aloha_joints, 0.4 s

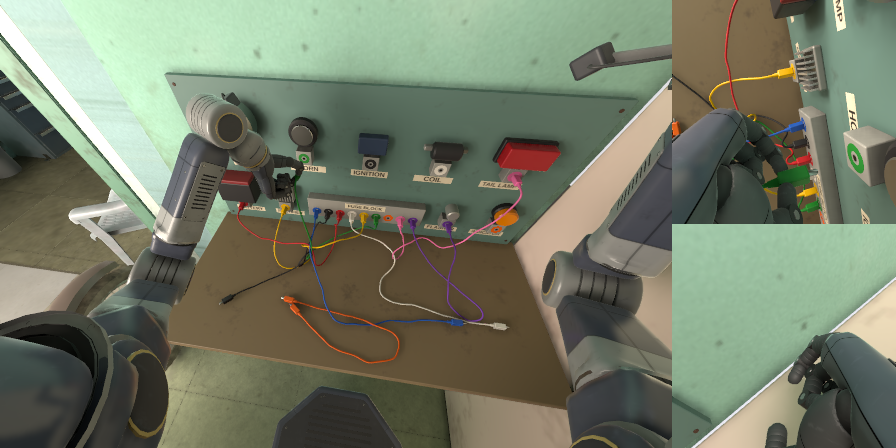R joints 27 73 -15 107 -10 -92 -2, 545 -385 566, 58 -58 -57, 63 -13 77, 25, tips 17 20 106, 16 75 107, 6 44 74, -10 40 66, -21 39 59. L joints 34 59 -40 98 53 -109 147, 556 162 284, 51 -72 -47, 4 -53 85, 3, tips 18 -34 107, 18 -57 109, 7 -46 62, -10 -44 55, -23 -42 50. Torso joints 638. Base. Camera 111 11 655, 64 10 -76, 15 -99 0
[0.602, 1.028, -0.692, 1.709, 0.922, -1.898, 2.564, 0.03, 0.018, -0.034, 0.107, 0.018, -0.057, 0.109, 0.007, -0.046, 0.062, -0.010, -0.044, 0.055, -0.023, -0.042, 0.050, 0.464, 1.277, -0.269, 1.870, -0.180, -1.605, -0.037, 0.26, 0.017, 0.020, 0.106, 0.016, 0.075, 0.107, 0.006, 0.044, 0.074, -0.010, 0.040, 0.066, -0.021, 0.039, 0.059, 0.638, 0.000, 0.000, 0.000]

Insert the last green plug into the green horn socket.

[0.593, 1.034, -0.690, 1.691, 0.916, -1.890, 2.559, 0.00, 0.019, -0.048, 0.098, 0.022, -0.040, 0.098, 0.007, -0.046, 0.061, -0.010, -0.044, 0.055, -0.022, -0.042, 0.051, 0.464, 1.277, -0.269, 1.870, -0.180, -1.605, -0.037, 0.26, 0.017, 0.019, 0.106, 0.016, 0.075, 0.107, 0.006, 0.044, 0.075, -0.010, 0.040, 0.065, -0.021, 0.039, 0.059, 0.638, 0.000, 0.000, 0.000]
